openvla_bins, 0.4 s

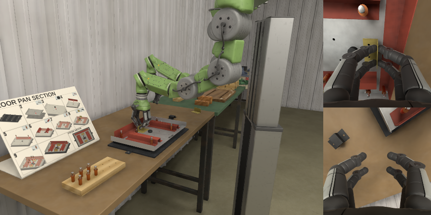R -66 -35 1554, -2 96 27, -86 12 -50, 42, tips 19 -29 147, 18 29 146, -18 29 147, -18 -29 147. L -111 98 1319, -4 96 28, -89 -16 43, 0, tips 19 7 145, 18 -7 146, -18 -7 146, -18 7 145. Base. Camera 1352, 2 -96 -27

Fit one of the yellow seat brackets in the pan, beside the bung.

128 128 128 128 128 128 84 128 128 128 128 128 128 128 128 128 128 128 128 128 128 128 128 128 128 9 128 131 128 128 125 128 128 125 128 128 131 128 128 128 128
